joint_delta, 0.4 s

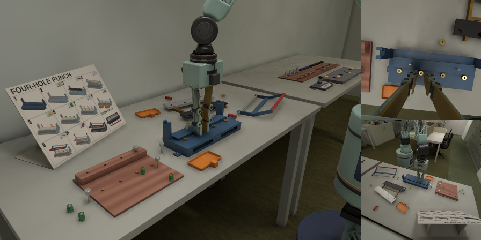R joints 48 35 116 0 29 44, 484 -504 63, 0 0 -100, -100 3 0, 23. Torso joints 37. Base. Camera 1211 102 486, -66 -65 -39, -70 71 0

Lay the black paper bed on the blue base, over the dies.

R513477488500534570540 B500500500
